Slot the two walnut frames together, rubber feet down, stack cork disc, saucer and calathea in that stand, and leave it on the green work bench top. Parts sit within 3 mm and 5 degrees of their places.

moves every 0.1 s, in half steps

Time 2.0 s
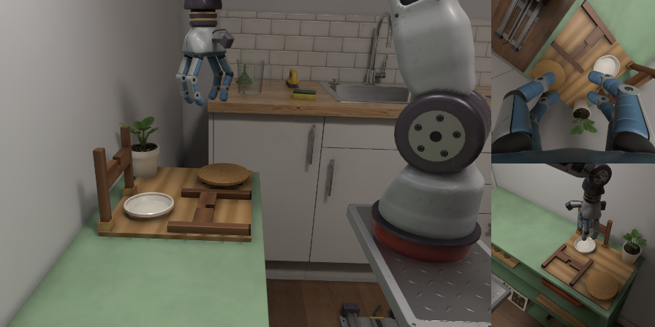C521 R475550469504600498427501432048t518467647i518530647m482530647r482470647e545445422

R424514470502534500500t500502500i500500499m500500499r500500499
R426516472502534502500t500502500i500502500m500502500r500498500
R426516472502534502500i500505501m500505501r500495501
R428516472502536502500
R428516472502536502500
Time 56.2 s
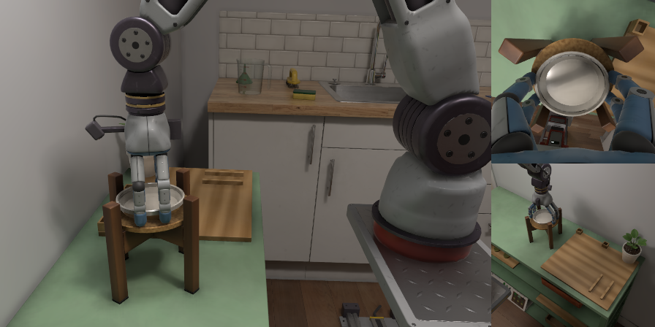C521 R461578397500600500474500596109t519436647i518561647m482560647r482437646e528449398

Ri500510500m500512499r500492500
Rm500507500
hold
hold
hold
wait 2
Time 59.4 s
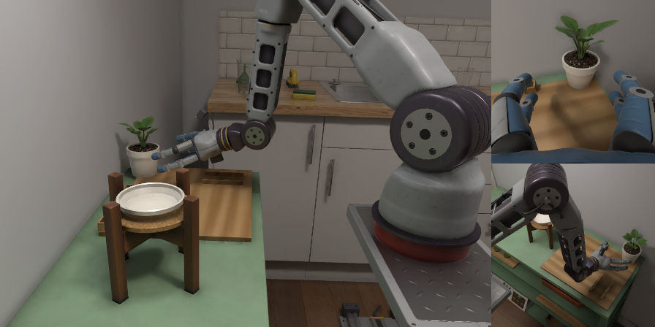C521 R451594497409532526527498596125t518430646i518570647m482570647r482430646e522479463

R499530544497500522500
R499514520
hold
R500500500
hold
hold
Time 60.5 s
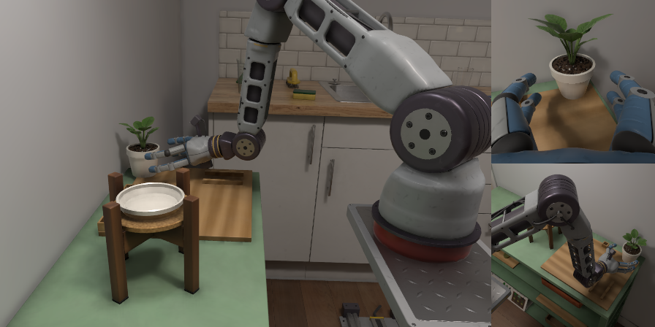C521 R443597503407526526526500596112t518436646i518564647m482564647r482437646e518489468

R433506518t500502500i500497500m500497500
R441506517t500504502i500491502m500491502r500510502
R455506513t500499500i500500501m500499500r500501500
R470502508t501500500i500501500r500499500
R482502505t500499499
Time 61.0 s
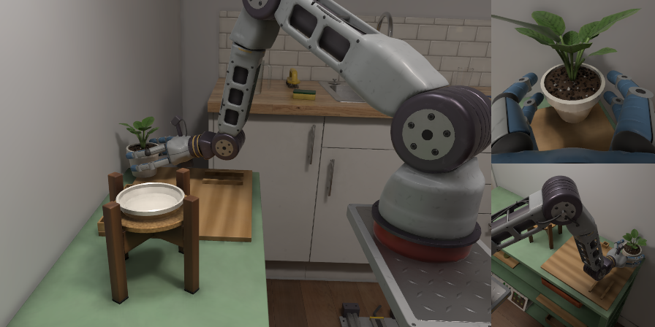C521 R431599506407526526526500596107t518438647i518561647m482561647r482440647e513493466

R492500502
hold
hold
Rt500505500i500497500m500496500r500503500
Rt500509500i500494500m500493500r500506500
Rt500511500i500490500m500490500r500509500
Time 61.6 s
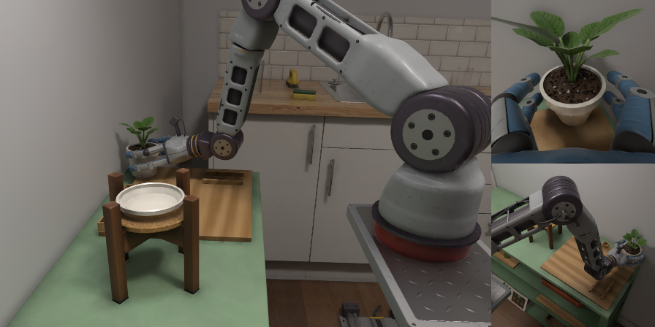C521 R430599506407526526526500596098t518444646i518558647m482557646r482442647e512494466

Rt500509500i500489500m500489500r500511500
Rt500506500i500488500m500488500r500511500
Rt500504500i500489500m500488500r500511500
Rt500492500i500501500m500488500r500511500
Ri500501500m500498500r500512500
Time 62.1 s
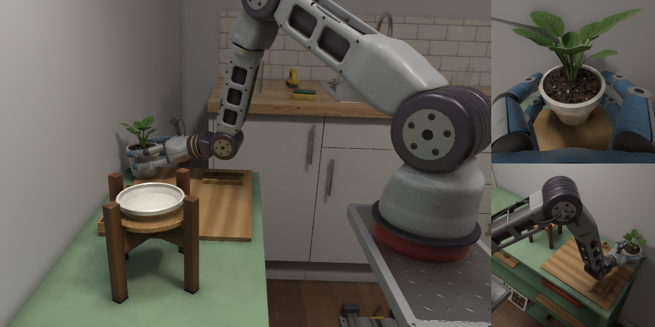C521 R430599506407526526526500596087t518446647i518550647m482544647r482454647e512494466

Rt500508500i500486499m500487499r500513499
Rt500522499i500470496m500472495r500528495
Rt500531497i500458491m500459490r500539490
Ri500459492r500540490
R500500500
Rt500524498
hold
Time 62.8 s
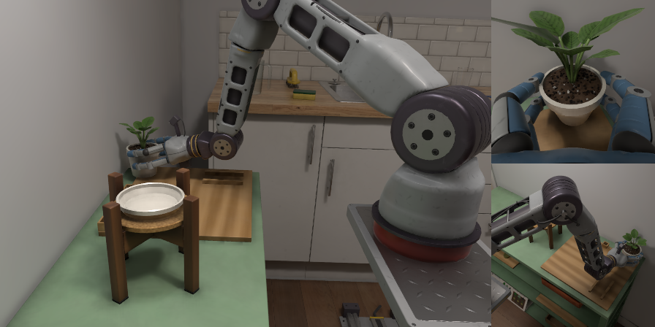C521 R430599506407526526526500596080t518451646i518547646m482543646r482456647e512494466

hold
R500490500
R502480498
R503462488502498502500
R506450474502492502500
R513440451500486500500
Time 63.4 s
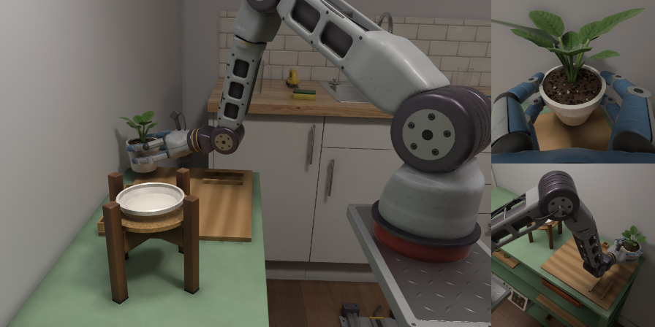C521 R431593503406525524524499597080t518451646i518547646m482543646r482456647e514488464

R520440433498480498500
R525442414498474498500
R529448404500470500500
R530450398500468500500
R528454396498468500500
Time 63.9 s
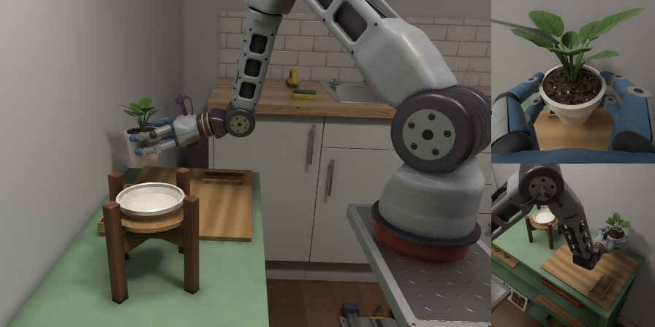C521 R437579482404527503503500600080t518451646i518547646m482543646r482456647e521474456

R528454396498468500500
R528456396498466500500
R530454398500466500500
R528456396500466502500
R528456394500464502500
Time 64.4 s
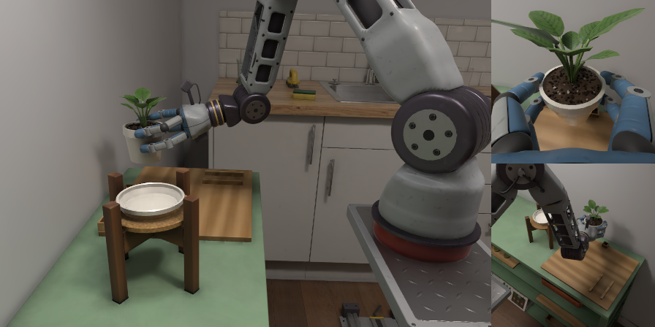C521 R444568455406526477476500597080t518451646i518547646m482543646r482456647e528463447

R526458396500462502500
R528458396500462502500
R528460394500460502500
R528460392502458504500
R528464394504456504500
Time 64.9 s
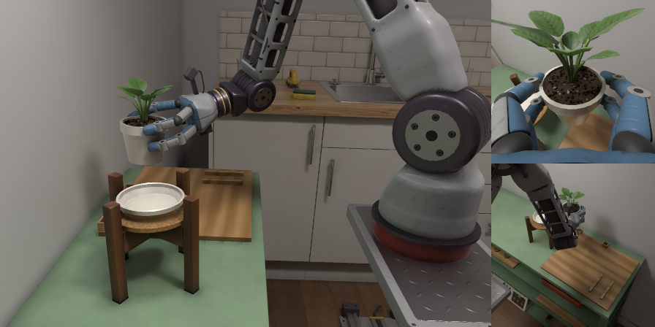C521 R451559431417525451449500586080t518451646i518547646m482543646r482456647e532455437

R528470394504456502500
R526480396502454500500
R522496403500456500500
R519516417500458498500
R515534439500468496500
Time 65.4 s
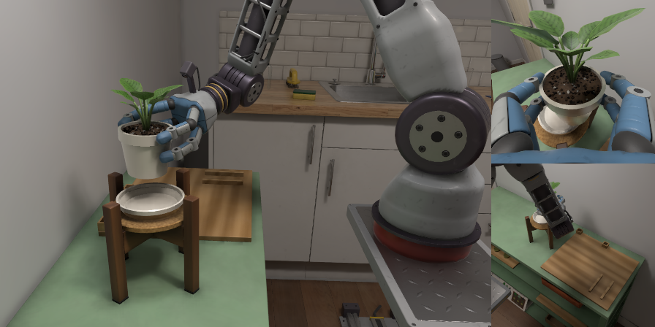C521 R459555402443526422419497559080t518451646i518547646m482543646r482456647e530453429

R510542461500478496500
R505538482
R502524494
R500512500
R500504500500498500500
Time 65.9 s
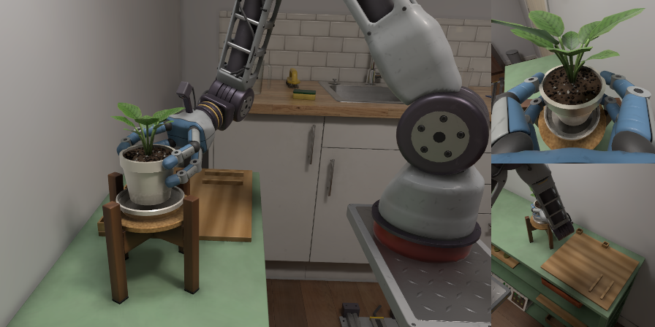C521 R461563397451527417414499551080t518451646i518547646m482543646r482456647e523458431

R500500500
hold
hold
R502500500
R502504496500500498500
R504508496
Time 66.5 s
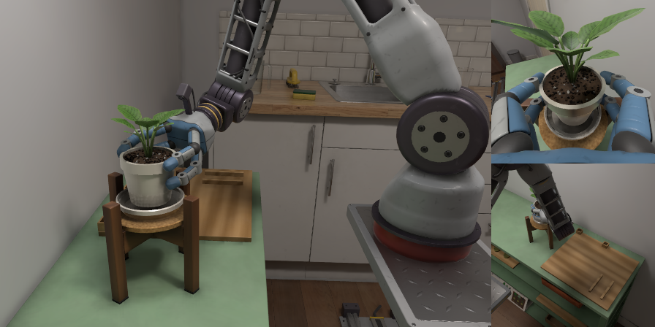C521 R461564396452527417413500550080t518451646i518547646m482543646r482456647e522459431

R502508496
R502506500
R500506500
R500506500
R500504500
